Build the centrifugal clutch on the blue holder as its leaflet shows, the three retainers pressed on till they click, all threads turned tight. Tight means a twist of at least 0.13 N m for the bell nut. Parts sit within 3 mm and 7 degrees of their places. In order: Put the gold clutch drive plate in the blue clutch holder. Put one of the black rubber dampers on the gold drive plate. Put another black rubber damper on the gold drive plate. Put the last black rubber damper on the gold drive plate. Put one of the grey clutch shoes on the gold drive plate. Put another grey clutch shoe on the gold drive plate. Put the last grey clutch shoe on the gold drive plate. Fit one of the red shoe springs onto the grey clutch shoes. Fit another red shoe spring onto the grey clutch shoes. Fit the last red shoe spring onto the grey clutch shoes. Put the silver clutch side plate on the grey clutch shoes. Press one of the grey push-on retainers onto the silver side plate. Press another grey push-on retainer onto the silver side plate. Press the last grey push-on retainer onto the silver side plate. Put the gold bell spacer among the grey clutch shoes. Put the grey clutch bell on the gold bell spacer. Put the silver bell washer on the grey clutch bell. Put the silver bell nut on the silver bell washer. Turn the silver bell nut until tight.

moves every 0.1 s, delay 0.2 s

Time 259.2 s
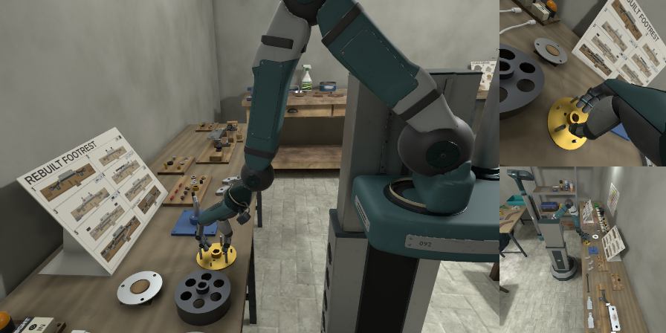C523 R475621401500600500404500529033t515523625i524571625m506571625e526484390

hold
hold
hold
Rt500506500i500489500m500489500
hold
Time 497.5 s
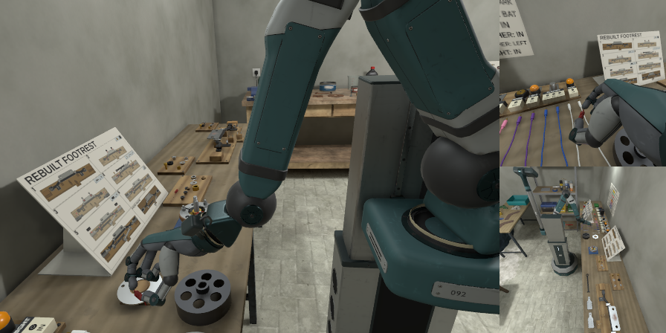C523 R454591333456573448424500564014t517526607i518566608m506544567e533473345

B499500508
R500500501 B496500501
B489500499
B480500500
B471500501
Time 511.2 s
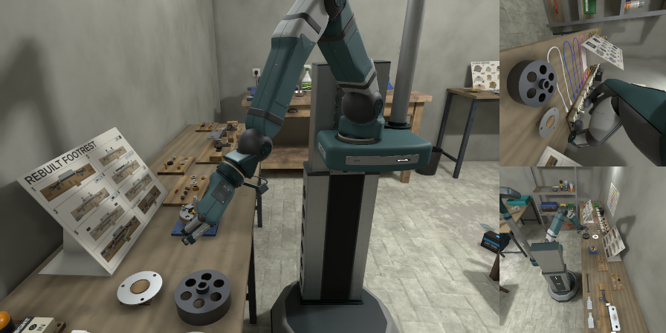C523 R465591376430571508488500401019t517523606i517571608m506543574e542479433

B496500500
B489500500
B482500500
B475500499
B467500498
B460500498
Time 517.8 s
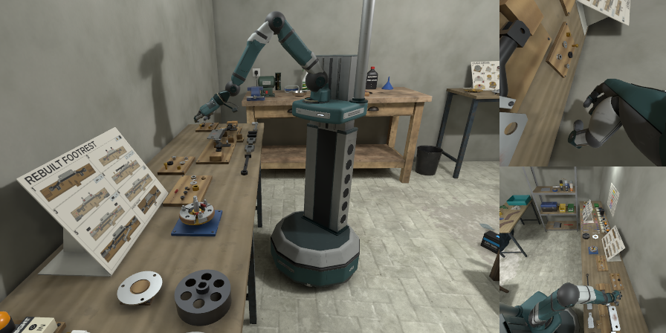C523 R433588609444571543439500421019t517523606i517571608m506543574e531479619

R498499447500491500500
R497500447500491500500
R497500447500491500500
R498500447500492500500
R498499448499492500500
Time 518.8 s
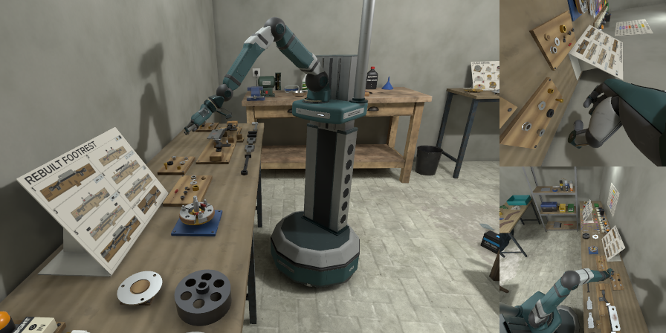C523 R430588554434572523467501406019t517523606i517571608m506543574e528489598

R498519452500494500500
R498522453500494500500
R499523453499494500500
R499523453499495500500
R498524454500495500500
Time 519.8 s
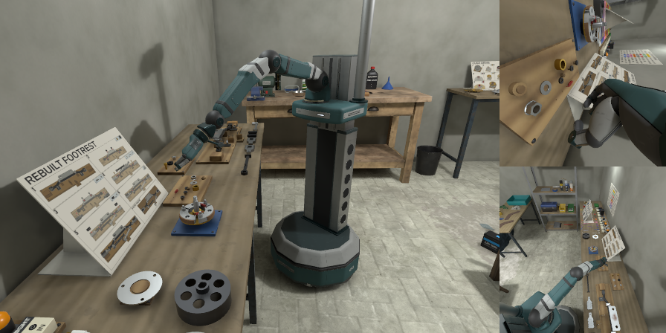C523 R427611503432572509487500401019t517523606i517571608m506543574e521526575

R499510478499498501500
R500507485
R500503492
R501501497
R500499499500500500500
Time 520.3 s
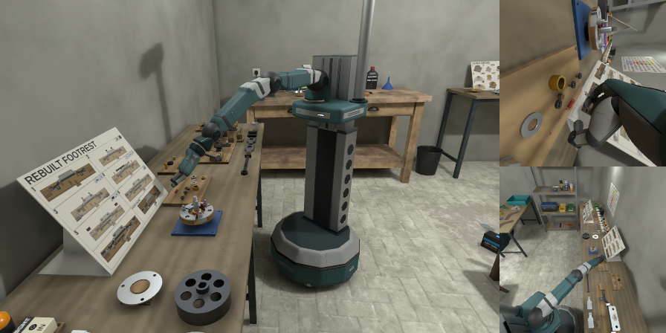C523 R426617490431572506491500400019t517523606i517571608m506543574e521541571

hold
R500500500
hold
hold
R501502495
R502505492500499499500
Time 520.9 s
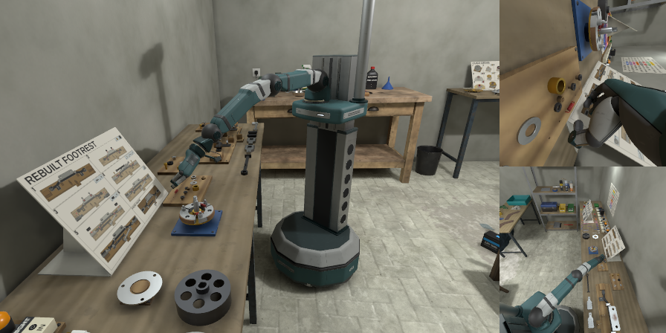C523 R426617490431572506492500400019t517523606i517571608m506543574e521542571

R502510494
R500511497
R500511499
R500508500
R500504500
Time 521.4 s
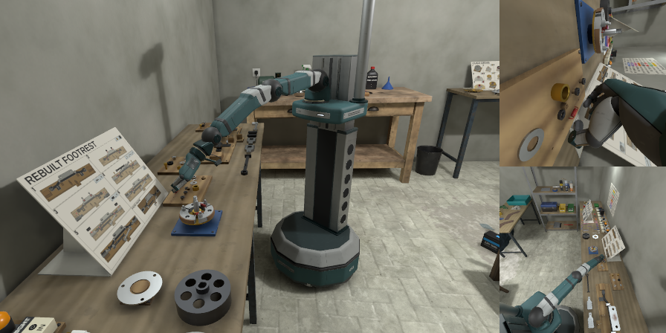C523 R427621487432573505492500400019t517523606i517571608m506543574e522550570

hold
hold
hold
Rt500505500i500495500
hold
Ri501495500
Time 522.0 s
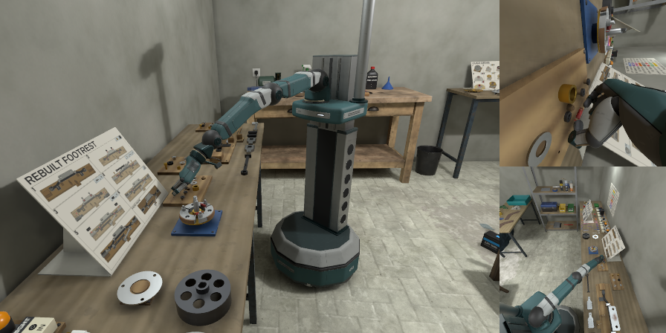C523 R427623487432573505492500400018t517523607i517570608m506543574e522551570

Ri500496500
Rt500499499i500499499
Rt500501498i500497498m500500498
Rt501503498i501496498m500500497
Rm500500497
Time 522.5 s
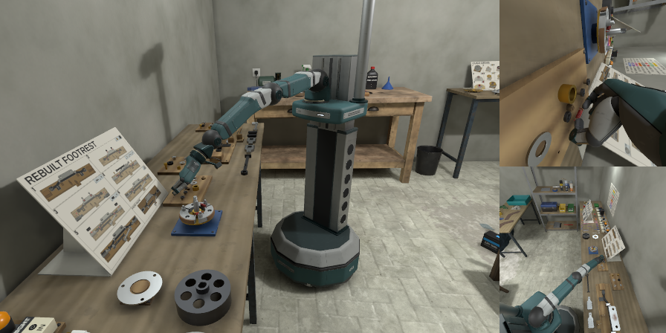C523 R427623487432573505492500400014t517525606i517566607m506543574e522551570

Rt500505499i501494499m500500497
Ri501494498m500500497
Rm500500497
Rm500500497
hold
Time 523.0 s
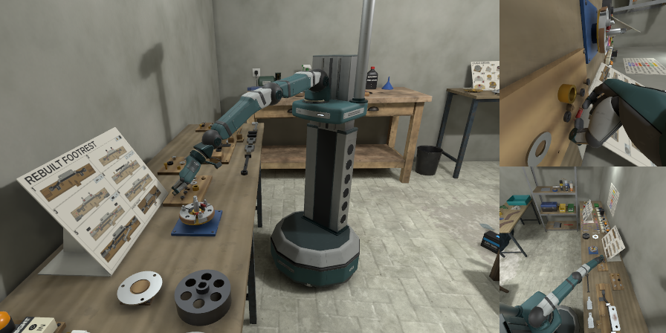C523 R427623487432573505492500400013t517526607i518566608m506543569e522551570

Rm500500497
hold
R500501501
Rm500501498
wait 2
Rt500502499i500497499
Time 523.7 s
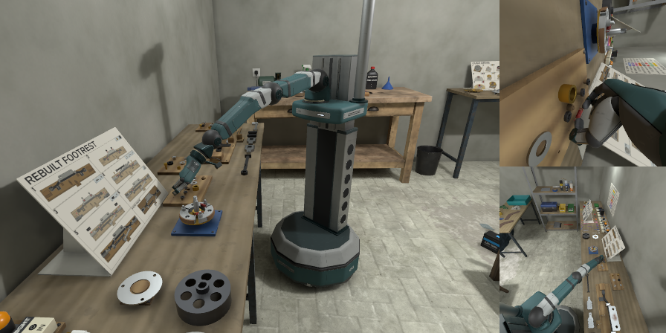C523 R427623487432573505492500400014t517526607i517566608m506544564e522551570

Rt501500500i500499500m500499501
Rt500498500i500502500
Rt500496500i500503500
Rt499497500i500503500
Ri500503500m500500503
Ri500501500m500500506
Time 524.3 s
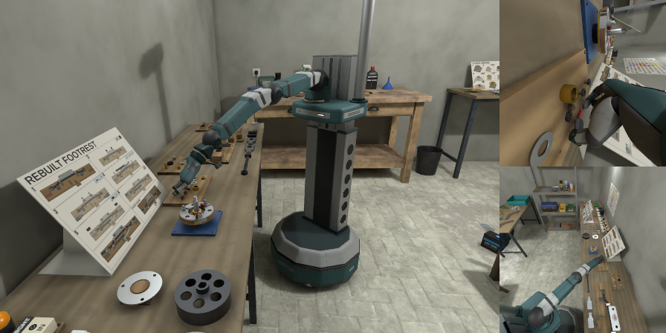C523 R427623488432573505492500400017t517524607i517568608m506543564e522551570

Rt500501500m500500506
Rm500500506
Rm500500504
hold
R499500500m500501502
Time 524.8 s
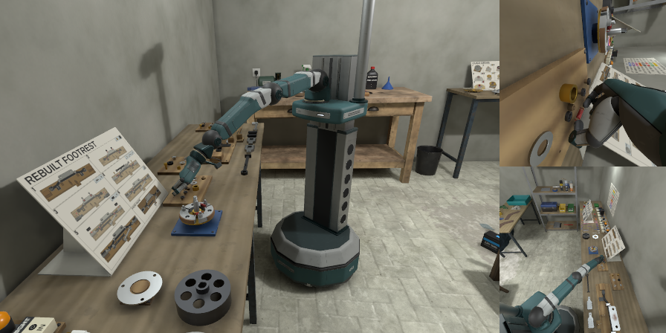C523 R427623488432573505492500400018t517524607i517570608m506543572e522551570

R499499500
Rm500500501
hold
hold
Rt501505500i500495500
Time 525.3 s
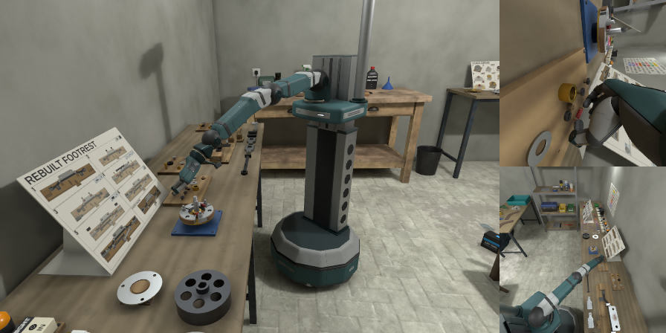C523 R427623488432573505492500400017t517524607i517570608m506543574e522551570

hold
Ri501495500
Rt500498499i500499499
Rt500501498i501497498m500500499
Rt500503497i501495497m500500497
Rt500504498
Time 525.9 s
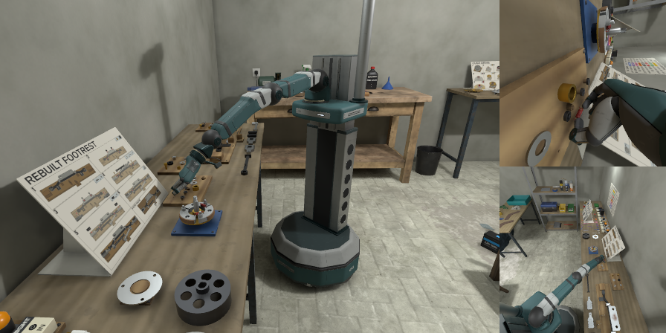C523 R427623487432573505492500400014t517526607i517566608m506543574e522551570

Rt500505498i500494498m500500497
Rm500500497
Ri501494498m500500497
Rm500500497
Rm499500502
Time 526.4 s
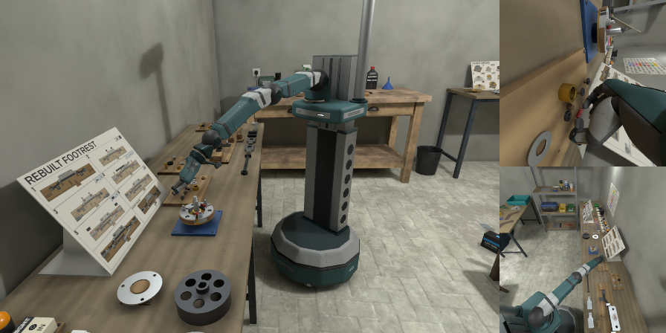C523 R427623488432573505492500400013t517526606i517566608m506543570e522551570

hold
hold
Rm500500502
hold
Rm500499502
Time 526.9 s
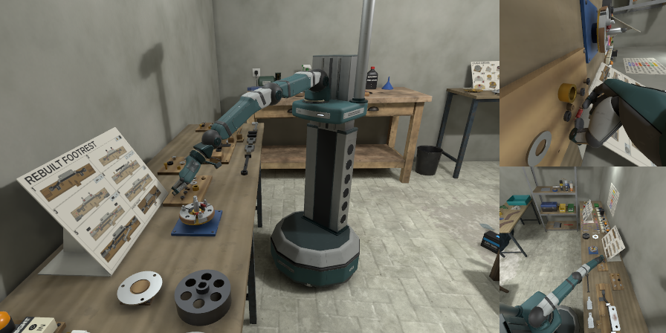C523 R427623488432573505492500400013t517527606i518567608m506542573e522551570

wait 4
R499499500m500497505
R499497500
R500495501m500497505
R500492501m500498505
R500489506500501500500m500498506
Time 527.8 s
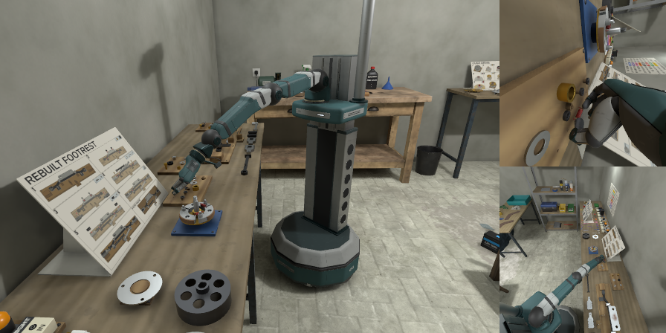C523 R426622488432573505492500400011t517527606i518567608m506539578e522550570

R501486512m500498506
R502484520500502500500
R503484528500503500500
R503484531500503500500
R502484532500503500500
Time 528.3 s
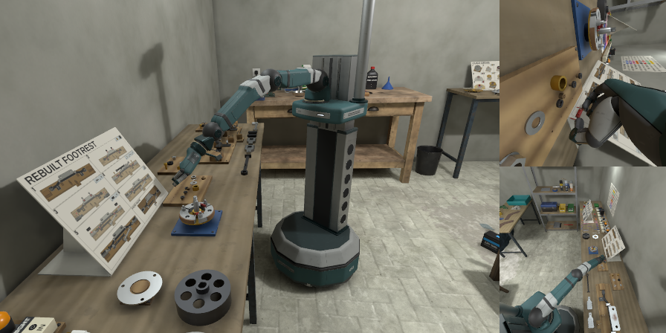C523 R427615496432573507489500401010t517527606i518567608m506537586e521532573

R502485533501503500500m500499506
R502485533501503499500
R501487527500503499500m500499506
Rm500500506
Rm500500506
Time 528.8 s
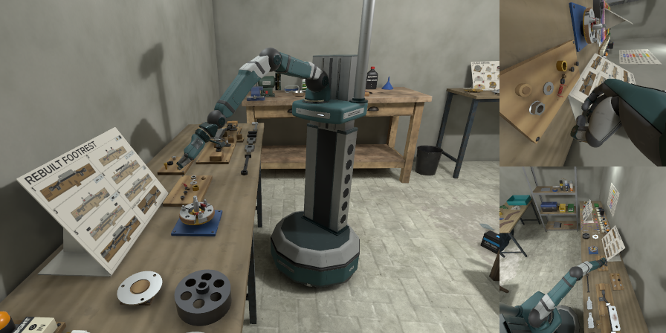C523 R429607512432573511484500401002t517531604i519561606m506535591e522514579

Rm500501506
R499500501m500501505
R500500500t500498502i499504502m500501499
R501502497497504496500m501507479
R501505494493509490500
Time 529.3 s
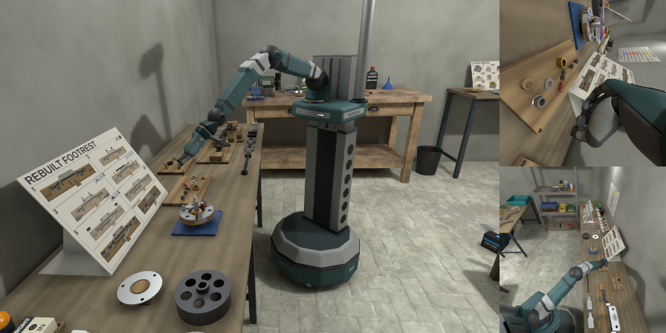C523 R428607513432573511483500401002t517531605i518562606m506535598e522514580

R501507491488514483500
R502509488485519479500m500502497
R502511487484522477500m500502497
R502512487485523477500
R502513487486524478500m500501499
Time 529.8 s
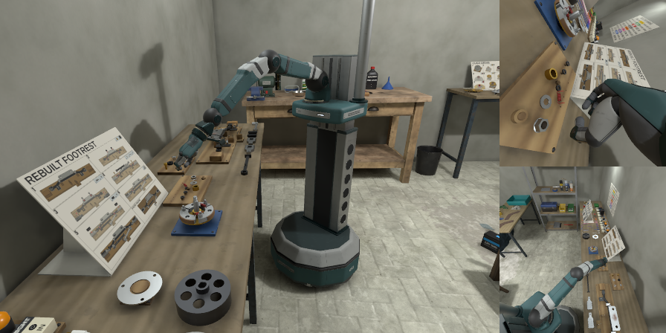C523 R430612508462592509454489412009t517529606i518565608m507542576e520520578

R503513487486525478500m500500499
R503511488488523481500
R502509491490519485500
R501507494493515489500
R501505496495510493500
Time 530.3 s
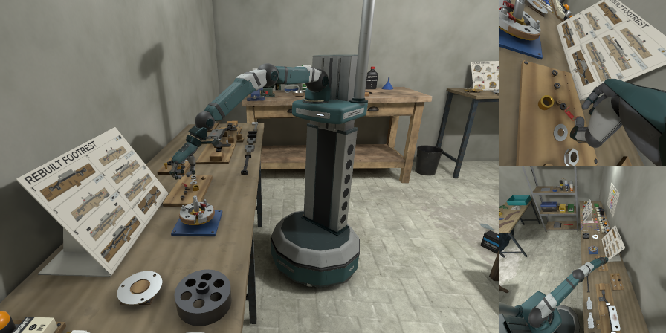C523 R433618501499600495419496441009t517529606i518565608m507543574e518534576

R501503497498505496500
hold
hold
hold
hold
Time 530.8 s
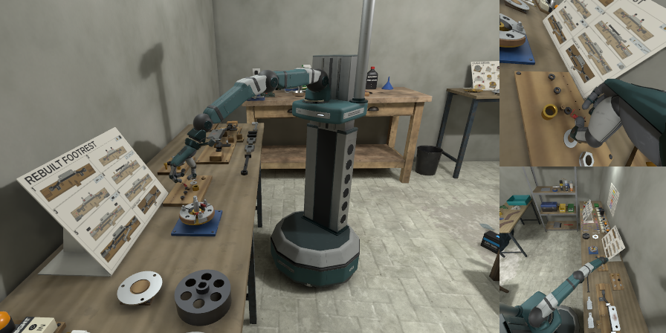C523 R434620500506599491414500449009t517529606i518565608m507543574e518538575

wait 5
R500499500
hold
hold
hold
R499504500
R499509500
R499511500
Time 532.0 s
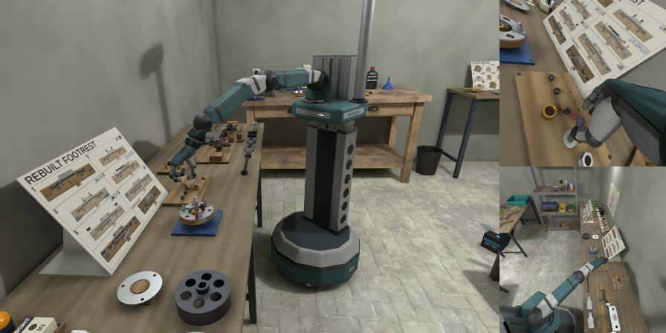C523 R434620500506599491414500449009t517529606i518565608m507543574e518539575

R500511500
R500509500
R500507500
R500504500
hold
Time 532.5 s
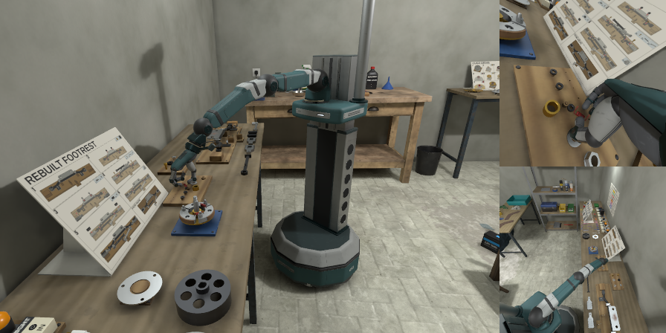C523 R433625500506599491414500449009t517529606i518565608m507543574e518544575

R500500500t500499500
hold
Rt500505500i500495500
Rt500505500
Ri500495500
Ri500495500
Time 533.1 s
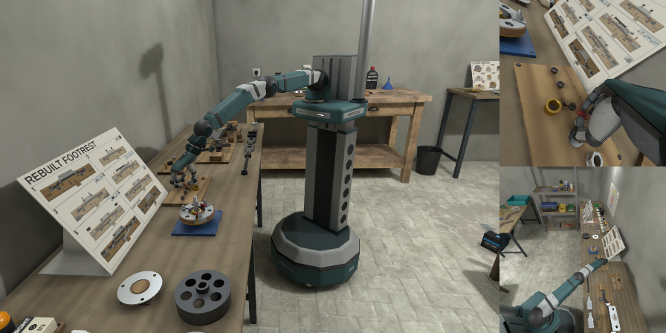C523 R433626500506599491414500449005t517532606i518562608m507543574e518544575

Rt500501500i501495500
Rt500501500i501495500
Rt500502500i501495500
Rt500499500i500499500
Rt500501499i500498499m500500499
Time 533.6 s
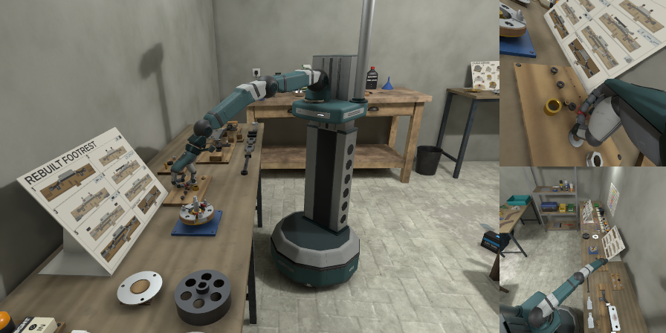C523 R433625500506599491414500449000t517534606i519555608m507543574e518544575

Rt501503498i500498498m500500497
hold
Rt501504498i501496498m500500497
Rt500503499m500500497
Rm500500497
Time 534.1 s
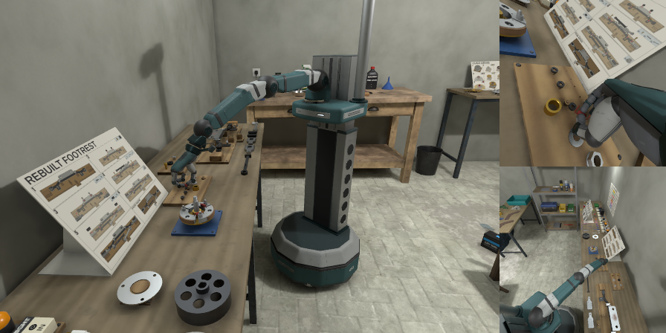C523 R433625500506599491414500449000t518535605i519554607m507543571e518544575

Rm500500497
Rm500500497
R500499500
R500496500
R500493500t500503499m500501498
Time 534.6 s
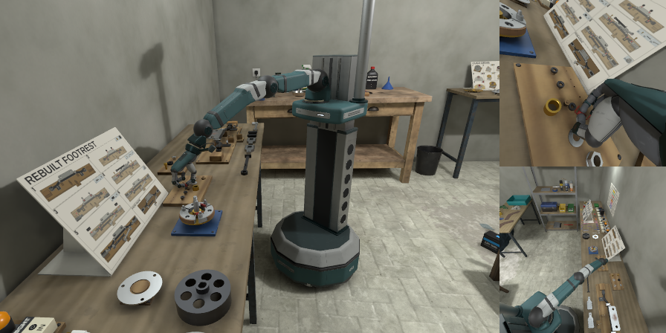C523 R433625500506599491414500449000t518535606i519554608m507543566e518544575

R501491500
R505491502
R511492504
R519494507500499500500
R527497510500498500500
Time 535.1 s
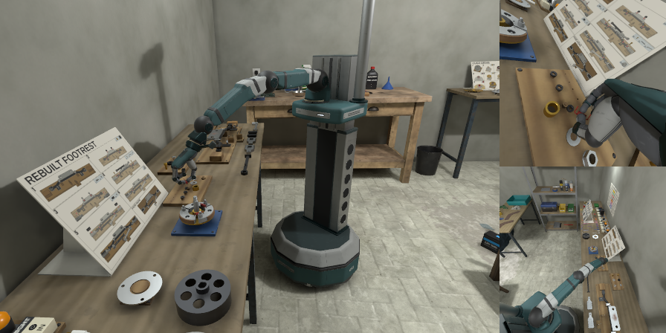C523 R436621500506599490414500449000t518535606i519554608m507544564e518535575

R530499511500498500500
R530500511500498500500
R530502511
R530503510500498499500
R530505510501498499500
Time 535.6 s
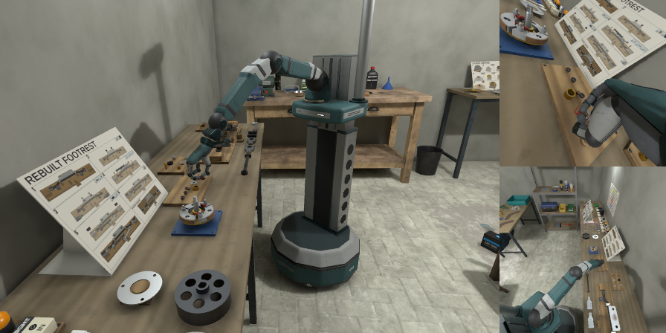C523 R451621506505599490416499446000t518535606i519554608m507544564e523516576

R528508510501498499500
R524510508
R519511506500499500500
R511511503500499500500
R504511501
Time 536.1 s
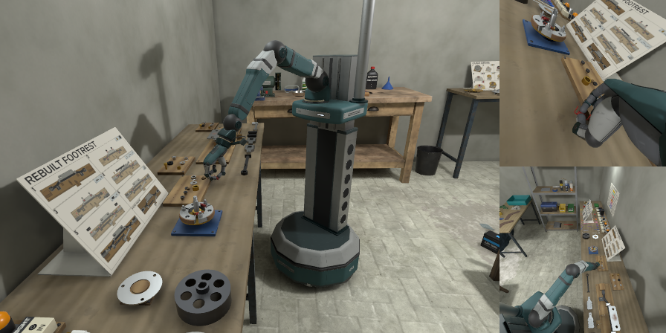C523 R464625511506599490417500444000t518535606i519554608m507544564e527509576

R501508500
hold
hold
hold
hold
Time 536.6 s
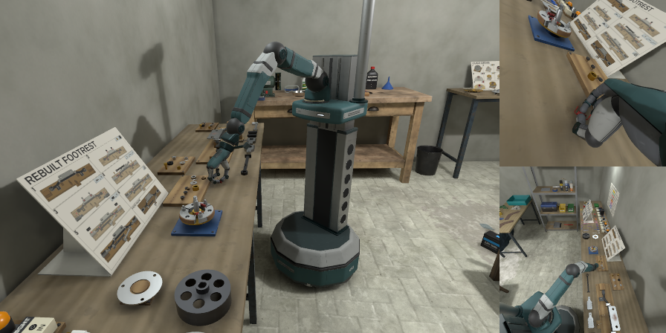C523 R465628511506599491418500443000t518535606i519554608m507544564e527511576

hold
hold
R500501500
R500503500
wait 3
Rt500502499i500498499
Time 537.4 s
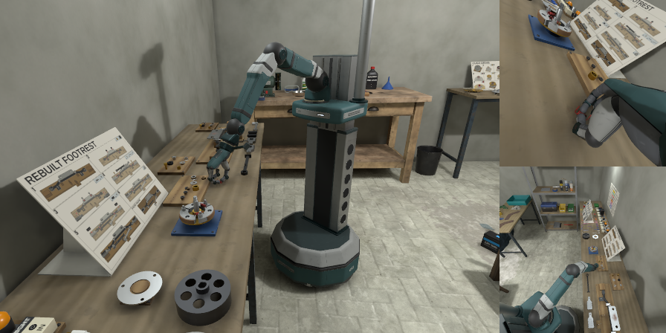C523 R465629511506599491418500443000t517535606i519554608m507544564e527511576

Rt501500500i500500501
Rt500498500i500502500
Rt500495501i500505500
Rt500494501i499508500m500500502
Ri499508500m500499506
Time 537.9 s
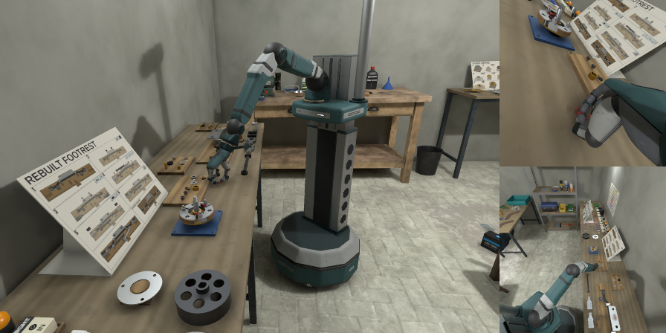C523 R465629511506599491418500443000t518534606i519555608m507544564e527511576

Rt501500500i499504500m500500506
Rt500502500m499500506
Rm499500504
Rm500500503
Rm500500502
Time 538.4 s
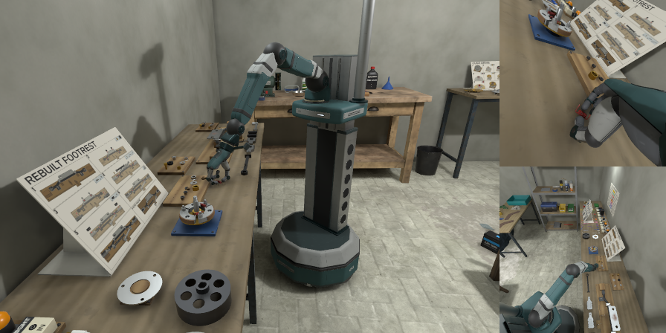C523 R465629511506599491418500443007t518531606i518563608m506544571e527511575

hold
hold
R499489506499501500500
R498477513499503500500
R497471527497507499500
R496471539496511499500
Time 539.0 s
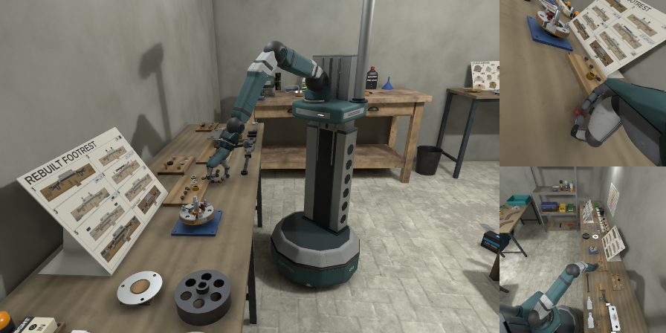C523 R465624514506599490416499445006t518532606i518563608m506544574e527507578

R495473546495512499500
R495474548496512499500
R496475549496512499500
R497476549496513499500
R497476550496513500500
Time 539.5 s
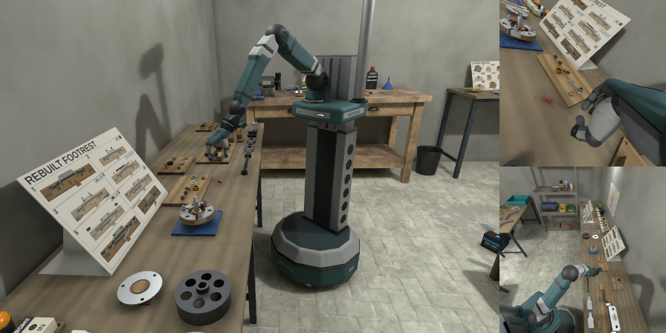C523 R463610537504598480407497465006t518532606i518563608m506544574e530490592

R497477550496513500500
R498478551496513500500
R499479551496513500500
R499480551496514500500
R500482552496514500500
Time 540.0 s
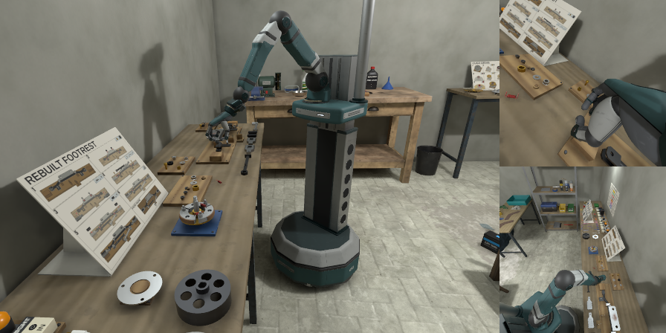C523 R462598560498596472401494486006t518532606i518563608m506544574e535480603

R501487554497514500500
R502492555497515500500
R502496556496515500500
R504498556496516501500
R505500557497516501500
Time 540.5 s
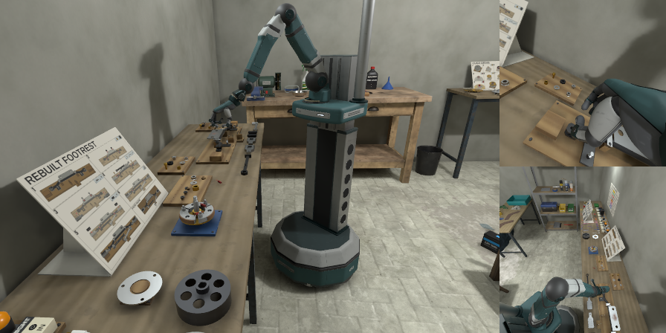C523 R462591590489593466402494516006t518532606i518563608m506544574e543471619

R506501557497516501500
R507501556497516501500
R508501556497516502500
R509501556497516502500
R511501557497517502500
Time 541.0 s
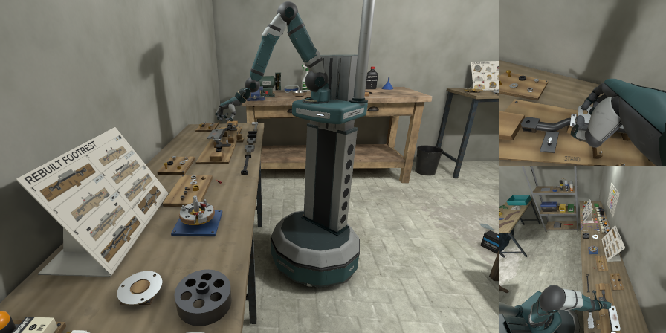C523 R465591619476590465411494545006t518532606i518563608m506544574e546469628

R513501556497517502500
R514500555498517502500
R515501555498517502500
R517501555498517502500
R518501555498517503500
